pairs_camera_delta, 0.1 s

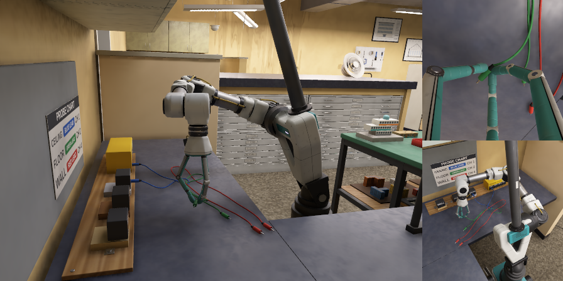R -39 185 924, 0 99 14, 100 0 1, 4, tips 0 -16 198, 3 2 199, -5 2 199. Base. Camera 1223, 3 -96 -26

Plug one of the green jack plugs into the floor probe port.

position x=-21 y=-3 z=+3 rotation rx=-0.4 ry=+10.1 rz=+2.7 grip=+13 thumb thumb_x=+0 thumb_y=+15 thumb_z=-5 index index_x=-21 index_y=-12 index_z=-11 middle middle_x=+23 middle_y=-13 middle_z=-12 | base forward=+0 left=+0 turn_left=+0.0
